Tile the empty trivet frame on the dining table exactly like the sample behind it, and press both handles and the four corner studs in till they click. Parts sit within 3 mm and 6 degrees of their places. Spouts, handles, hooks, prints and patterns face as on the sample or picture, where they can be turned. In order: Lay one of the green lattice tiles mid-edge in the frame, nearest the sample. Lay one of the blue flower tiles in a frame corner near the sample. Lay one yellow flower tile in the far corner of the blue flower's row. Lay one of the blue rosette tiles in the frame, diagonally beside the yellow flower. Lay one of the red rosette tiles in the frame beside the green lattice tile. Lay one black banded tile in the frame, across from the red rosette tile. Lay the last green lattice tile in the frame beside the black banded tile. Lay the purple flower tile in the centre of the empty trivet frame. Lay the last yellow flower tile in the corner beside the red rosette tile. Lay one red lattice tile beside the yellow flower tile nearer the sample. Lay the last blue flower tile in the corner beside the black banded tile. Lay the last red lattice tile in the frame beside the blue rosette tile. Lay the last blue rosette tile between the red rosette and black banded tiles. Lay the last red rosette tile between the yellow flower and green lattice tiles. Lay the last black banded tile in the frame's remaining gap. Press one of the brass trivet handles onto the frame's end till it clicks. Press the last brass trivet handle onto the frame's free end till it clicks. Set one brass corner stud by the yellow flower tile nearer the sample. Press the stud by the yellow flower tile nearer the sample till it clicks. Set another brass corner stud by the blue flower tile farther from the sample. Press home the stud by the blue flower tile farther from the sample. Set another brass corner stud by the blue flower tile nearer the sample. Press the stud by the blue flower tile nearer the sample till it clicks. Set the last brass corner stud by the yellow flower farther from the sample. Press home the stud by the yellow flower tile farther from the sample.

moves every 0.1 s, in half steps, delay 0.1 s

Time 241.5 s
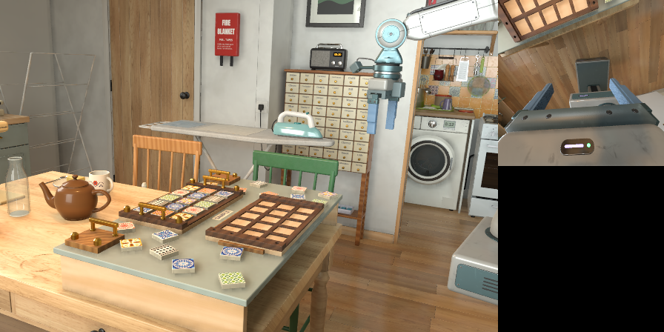C513 R582538529500600500561500580110e665462504

hold
B501500503
B502500512
B504500524
B506500538
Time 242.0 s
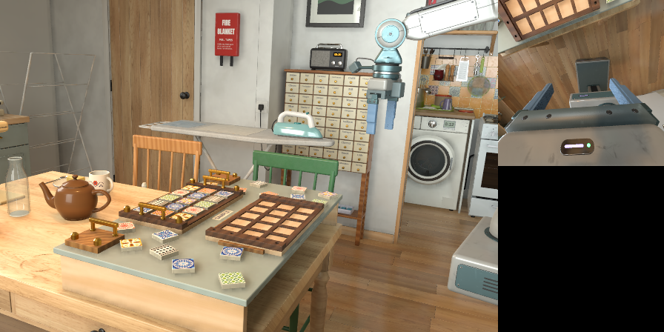C513 R581538526500600500558500581110e664462504

R499500498 B508500548
R499500498 B510501558
B511501565
B512501572
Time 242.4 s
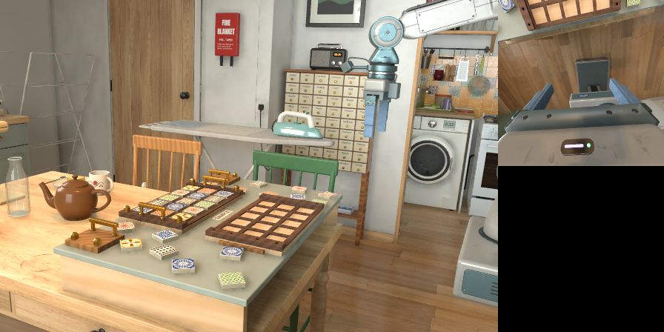C513 R574538512500600500544500590110e660462503

B513501576
B514501580
B514501581
B514501580
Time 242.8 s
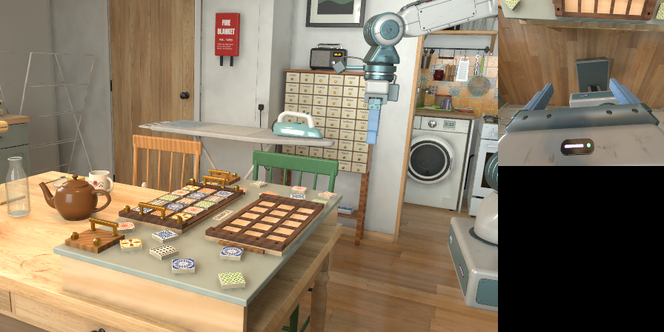C513 R567538490500600500523500597110e653462501

R502500499 B514501577
B513501573
B511501567
B510501559
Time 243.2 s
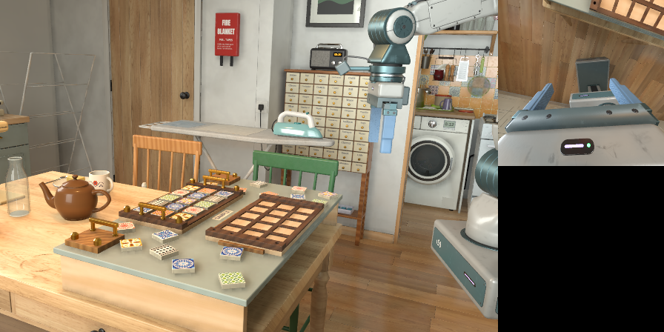C513 R566538468500600500501500600110e648462498

B508501549
R498500501 B507501538
B505500526
R500500503 B503500514
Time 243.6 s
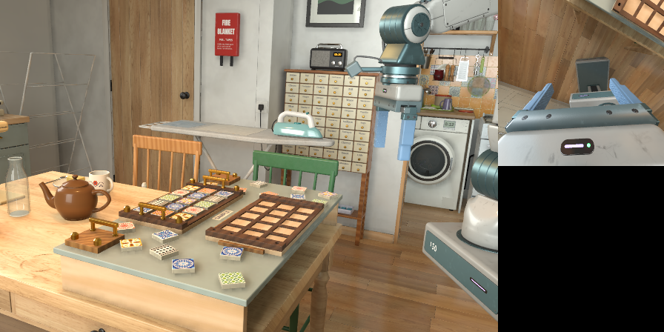C513 R568538457499600500489500599110e645462496

B503500502
B511500490
R498500501 B525500476
B540499463
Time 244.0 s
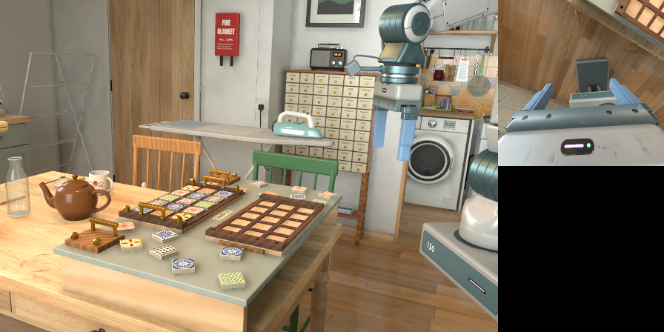C513 R563538458499600500491500600110e640462496

B551498452
R497500502 B559497446
B563497443
B563497444
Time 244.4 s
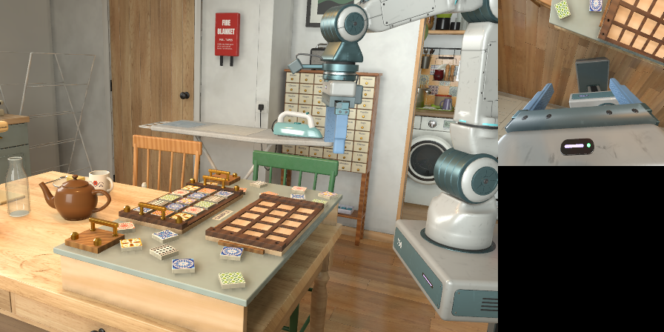C513 R534538472499600500506500600110e616462498

B559497447
B552497453
B542498463
B529499476
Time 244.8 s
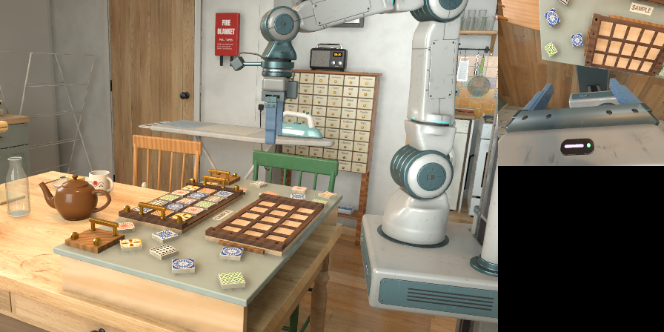C513 R508539490500600500520500598110e594462503

B514499489
R505498496
hold
hold
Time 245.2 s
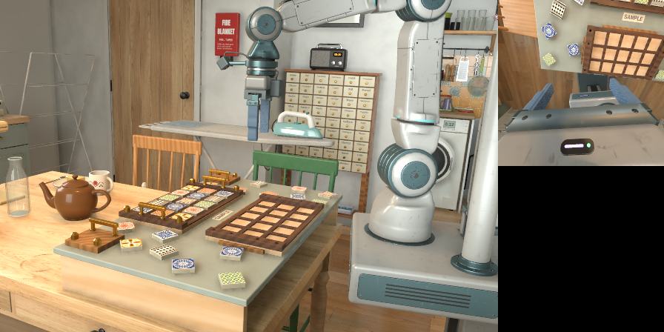C513 R505538492499600500522500598110e591462505

hold
hold
hold
R495524484500494500460 B500500500
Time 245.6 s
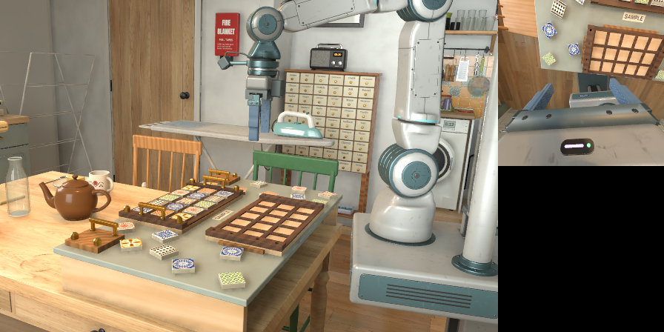C513 R505538492499600500522500598110e591462504

R489548466500488500460
R483572450500484500460
R481584444500482500487
R481592444500482500500
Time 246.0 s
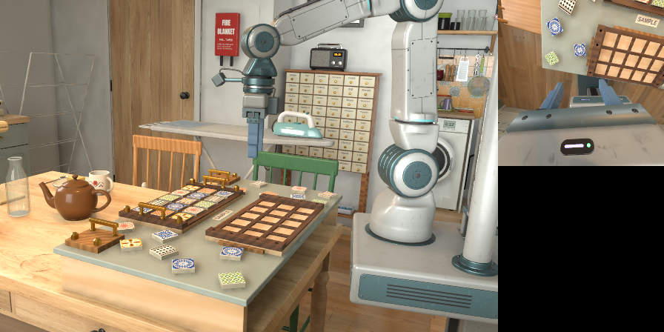C513 R502552483500600500511500599064e582462503

R483592443500482500500
R484592445500482500500
R482592446498482501500
R483594448498482501500
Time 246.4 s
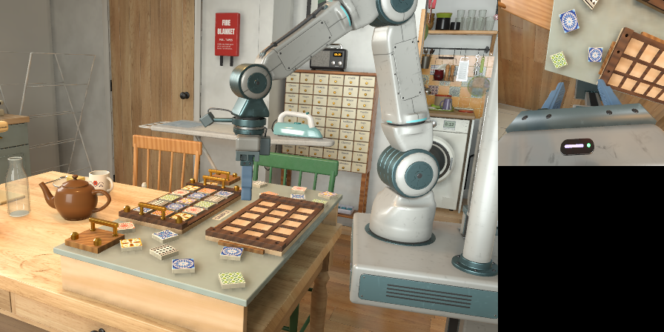C513 R498572471500600500498500600064e567466500

R483594448500484500500
R485594449501484502500
R484590452500482503500
R487578460498482501500
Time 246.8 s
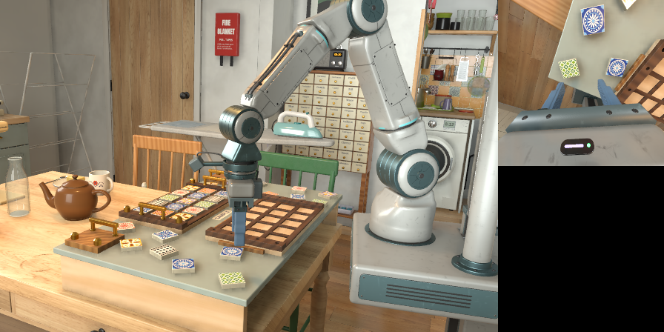C513 R495592460499600501485499599064e551473494

R489560468500486500500
R493540480500490500500
R497522490498494501500
R499510498
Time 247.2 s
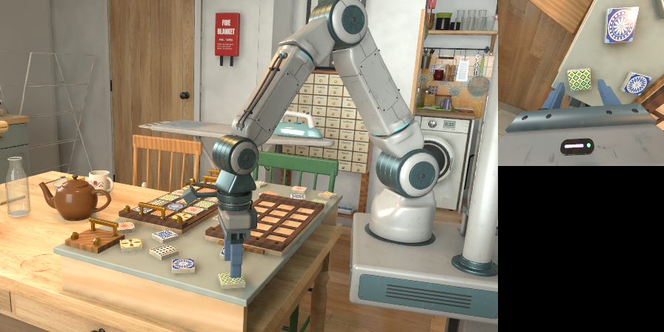C513 R493601455500600500477500597064e543478490

R500502500
hold
hold
hold
R500514500
